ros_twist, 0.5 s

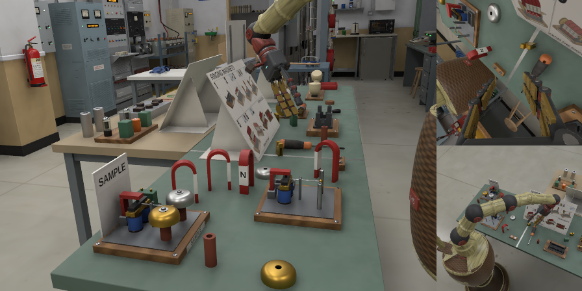R 463 -384 149, -43 48 -77, 32 -72 -62, 62. Base. Camera 445 798 400, 21 -93 -31, -98 -20 -5

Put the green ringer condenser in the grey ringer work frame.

twist: {linear: {x: -0.004, y: -0.272, z: -0.002}, angular: {x: -0.01, y: -0.70, z: -0.51}}
gripper: {position: 0.062}
cmd_vel: {linear: {x: 0.000, y: 0.000}, angular: {z: 0.000}}
